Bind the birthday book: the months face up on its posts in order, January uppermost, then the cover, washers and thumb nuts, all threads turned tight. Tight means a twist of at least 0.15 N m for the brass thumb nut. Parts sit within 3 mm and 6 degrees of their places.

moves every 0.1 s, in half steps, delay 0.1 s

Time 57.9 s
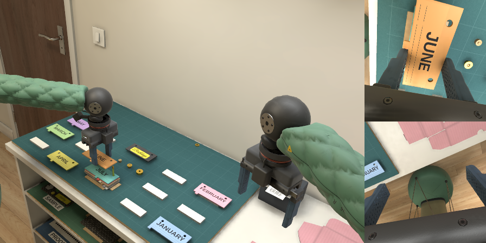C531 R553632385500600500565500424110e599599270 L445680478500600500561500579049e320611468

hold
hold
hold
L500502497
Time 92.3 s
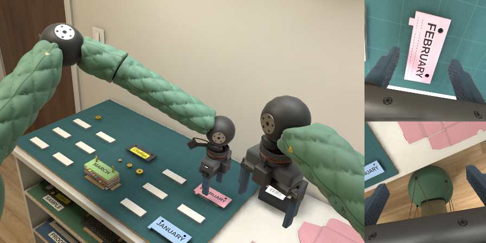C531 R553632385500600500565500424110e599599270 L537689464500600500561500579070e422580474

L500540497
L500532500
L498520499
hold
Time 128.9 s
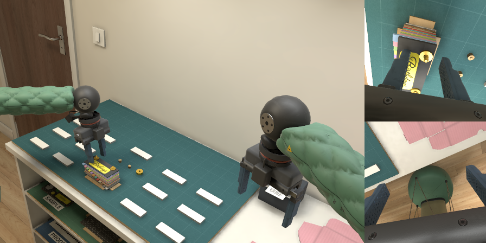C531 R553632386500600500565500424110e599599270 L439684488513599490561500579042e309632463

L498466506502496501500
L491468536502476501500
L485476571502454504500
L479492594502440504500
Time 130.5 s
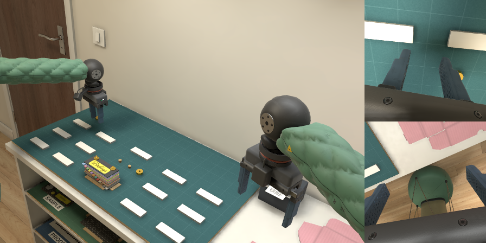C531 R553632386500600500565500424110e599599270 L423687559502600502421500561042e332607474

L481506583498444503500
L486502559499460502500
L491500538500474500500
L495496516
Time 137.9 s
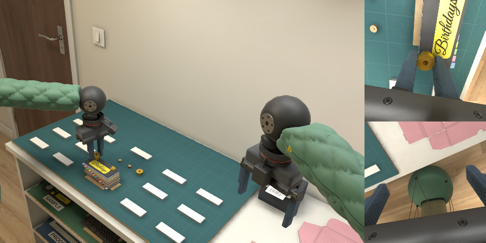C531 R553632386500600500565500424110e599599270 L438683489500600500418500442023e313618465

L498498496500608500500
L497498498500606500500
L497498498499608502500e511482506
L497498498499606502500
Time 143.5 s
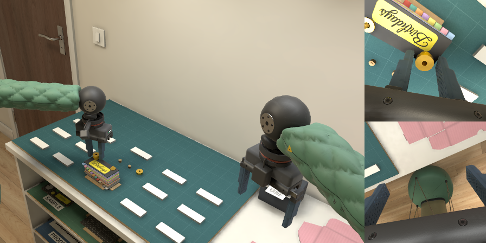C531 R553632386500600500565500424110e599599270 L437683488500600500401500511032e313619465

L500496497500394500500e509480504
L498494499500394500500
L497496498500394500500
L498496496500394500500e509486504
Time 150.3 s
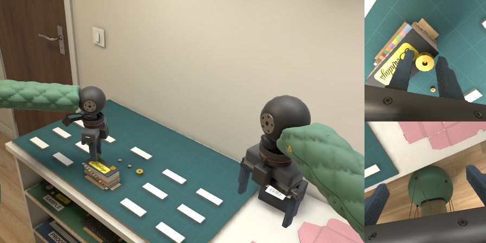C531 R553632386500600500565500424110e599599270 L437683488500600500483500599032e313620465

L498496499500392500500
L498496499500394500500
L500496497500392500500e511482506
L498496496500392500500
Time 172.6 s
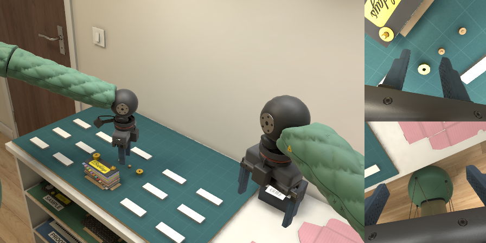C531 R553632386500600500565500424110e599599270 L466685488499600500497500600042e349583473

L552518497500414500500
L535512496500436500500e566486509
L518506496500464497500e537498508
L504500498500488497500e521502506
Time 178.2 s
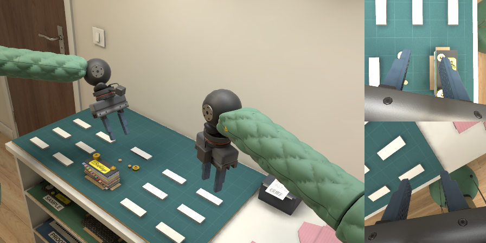C531 R523649426500600499551500414042e588601314 L459655485544581462427507432041e317597463

R435536584501512498500e452514604 L488454506474484475500
R437532581503510500500e449514599 L487456508475486476500
R439532579503510500500e447518595 L486454505474486478500
R441534579502510501500e443522593 L488456503474486478500
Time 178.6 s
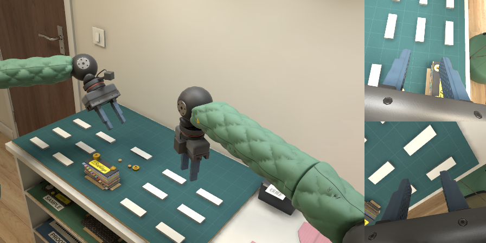C531 R512656442500600499544499410042e578603334 L457648488559567455435506424041e309623462

R441534579502510501500 L488456506474486478500e494640498
R441532579500510500500 L487460508477486478500
R440530577501510498500 L488458506477486478500
R437530581503510500500 L488452506475486476500
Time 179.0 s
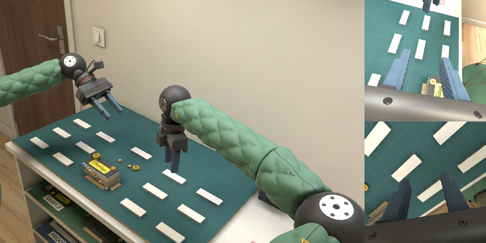C531 R499664459500600499537499407042e566607351 L455639490574547451444502417041e309653461

R437534581503510500500 L487452508474486475500
R439536582503510500500 L487452510474486475500
R438536583502510501500 L487452510474486475500
R437538581500512500500 L486450512474486475500e508558483
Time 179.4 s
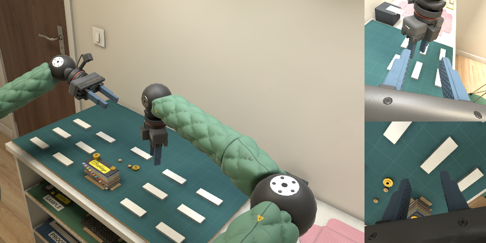C531 R485672477499600499530499405042e549612367 L452630493585524453453494412041e310671457

R441544573501512498500 L486452512475486476500e510556483
R447554561503510500500 L486452512475486476500e512556484
R454562548503508500500 L487454510474486475500
R466556532503508500500 L487456510476486479500
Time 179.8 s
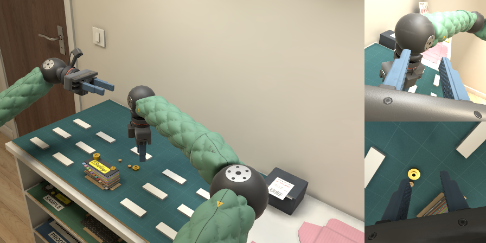C531 R474684491500600499523499403042e533620379 L449620497592500460460485409041e311682453

R477538518 L487462510480488483500
R491518506 L492474504488492489500
R496504499 L498490499495498494500
hold
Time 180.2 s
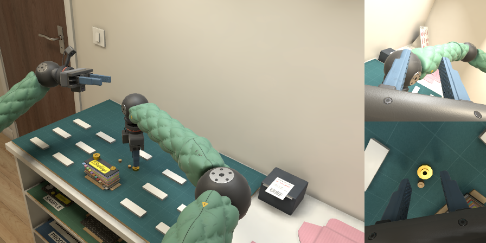C531 R471690494500600500521500402042e530623381 L447616498593488466464479409041e312688451

L500496497
R500498497
R500510497
R500528497
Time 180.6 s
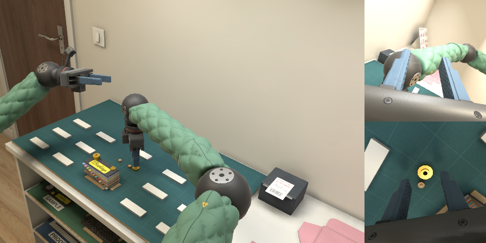C531 R471691494500600500521500402042e530623381 L447615498593488465464479409041e312688451

R500536497
R500534497
R500520497
R500506497
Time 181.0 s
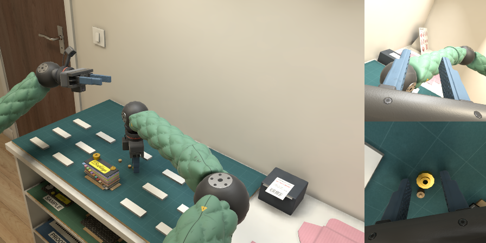C531 R471698494500600500521500402042e529627382 L447616499593488465464479409041e312688451

hold
hold
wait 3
R502496497
hold
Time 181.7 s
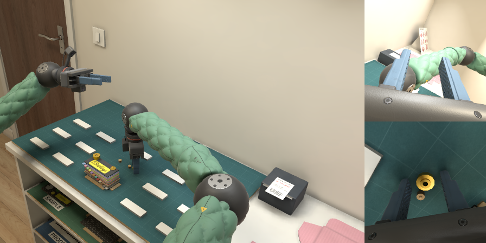C531 R471698494500600500521500402042e530627382 L447616498593488465464479409041e312688451

hold
hold
R500496497500500500477
hold
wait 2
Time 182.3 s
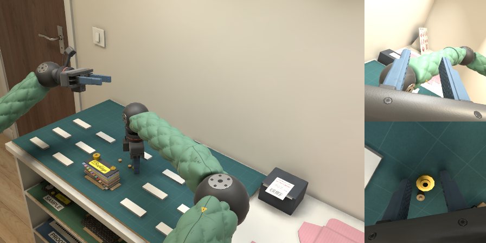C531 R471698494500600500521500402023e530627382 L447615498593488465464479409041e312688451

hold
hold
R500496497500500500496
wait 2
R500478497
R500458497502500501500
R497440498508496509500
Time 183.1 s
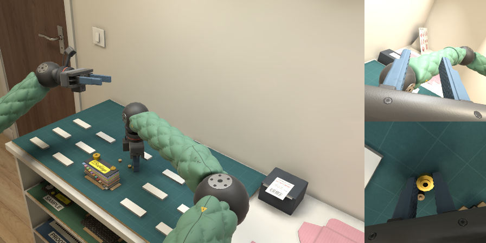C531 R471694494500600500521500402023e530625382 L447616499593488465464479409041e312688451

R496434499515492516500
R494430501520488523500
R492432501522486524500
R489432502524484525500
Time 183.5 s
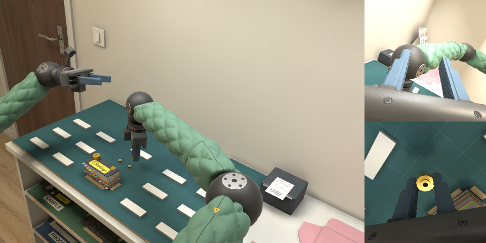C531 R470682495488599511526514405023e539624376 L447615498593488465464479409041e312688451

R489430502525484526500
R489430502527484528500
R490430500525484526500
R488428499525484526500
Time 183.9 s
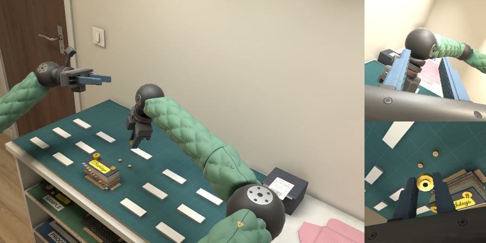C531 R468668496467591526532536413023e549627370 L447615498593488465464479409041e312688451

R488428499524484528500
R488428499524484528500
R490428497525484526500
R490428497525484526500
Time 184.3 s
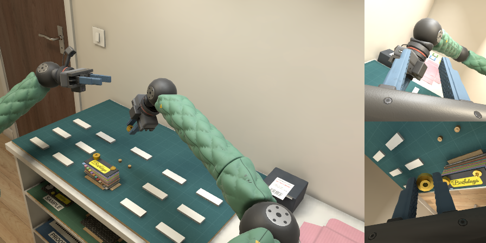C531 R465654496447577535533557425023e554635366 L447615498593488465464479409041e312688451

R491426498525484526500
R490424497525484526500
R489426494525484526500
R489428494525484526500
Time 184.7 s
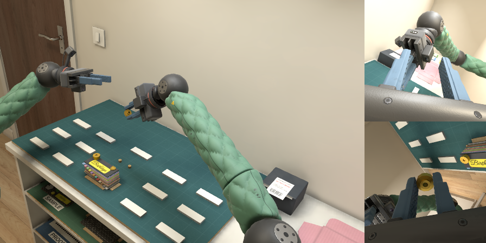C531 R464639496430559541528575441023e555644364 L447615498593488465464479409041e312688451

R491426496524484528500
R491426496524486528500
R492426494525486526500
R492424494525484526500
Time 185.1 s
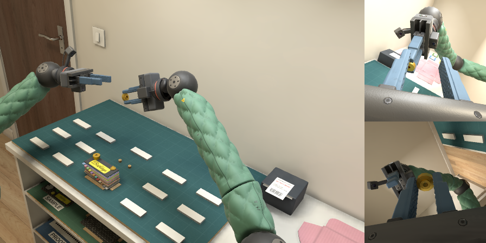C531 R462624495416536541518589458023e552655366 L447616498593488465464479409041e312688451

R492426494524484525500
R493438492520488523500
R495452494515490516500
R498472493508494509500
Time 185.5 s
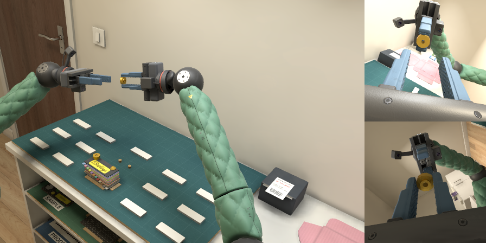C531 R460609495407514535505597475023e545662369 L447616498593488465464479409041e312688451

hold
R498496496502500501500
R500496497
hold
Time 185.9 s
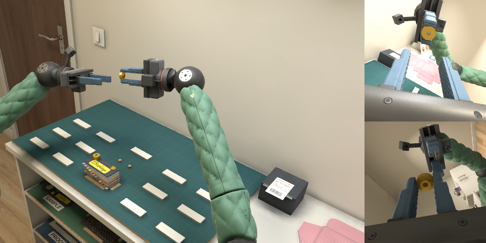C531 R460608495407512534504597476023e544662369 L447615498593488465464479409041e312688451

hold
hold
R498496496
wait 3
L510488493
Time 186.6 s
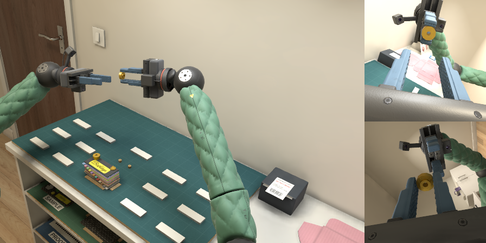C531 R460608495407512534504597476023e544662369 L447615498593488465464479409041e312688451

L523480490
R499496494 L535472486
L541468486e524478528
L542470484e537496528
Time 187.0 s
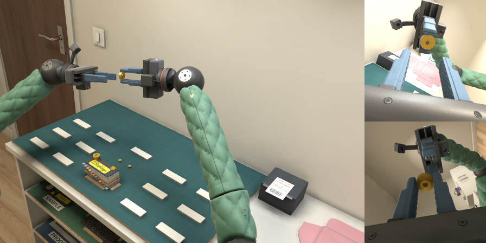C531 R460608494407512534504597476023e544662369 L454611497593488465463479409041e315683455

L539478484e535500524
L531486486
R500496497 L521490488
L512496491
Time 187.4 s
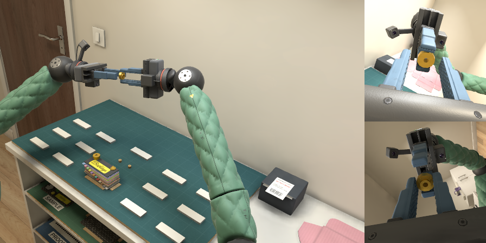C531 R460608494407512534504597476023e544662369 L461608494593488465463479409041e319682458

hold
hold
L498496496
hold
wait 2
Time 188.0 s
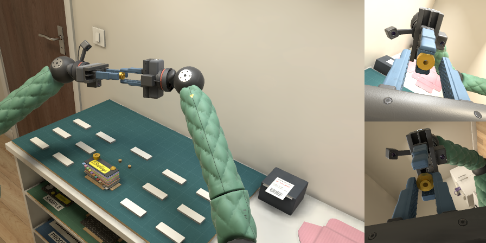C531 R460608494407512534504597476023e544662369 L461608494593488465464479409041e319682459

hold
hold
L499496494500500500478
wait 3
L500496497
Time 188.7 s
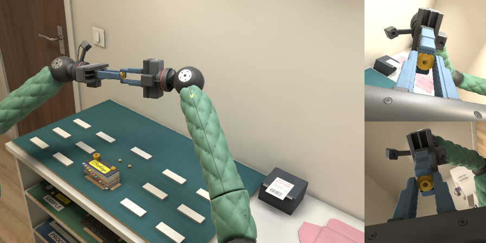C531 R460608494407512535504597476023e544662369 L461608494593488465463479409022e319682459

hold
L500496497500500500496
hold
hold
R499496494500500500519
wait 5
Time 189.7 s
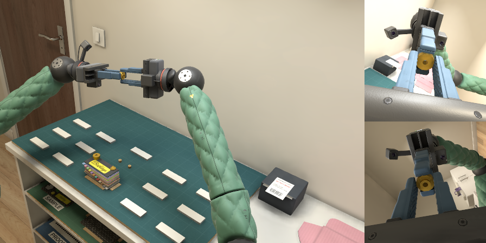C531 R460608494407512535504597476042e544662369 L461608494593488465463479409022e319682459

L498496496
hold
R509496494
R524494488
R543492480500502497500 L500504493505500506500
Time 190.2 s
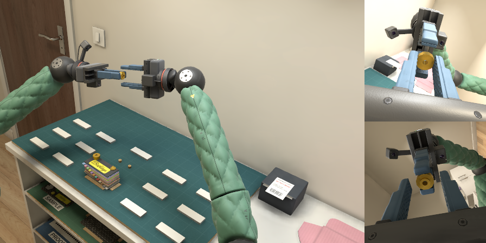C531 R462608494407512535504597476042e545662368 L461608494593488465464479409022e319682459

R559492474495504494500 L498520486511502516500
R564498468490506487500 L496534479516504525500
R561508465484508478500 L494544478519506532500
R554520465479510472500 L492548477519508534500
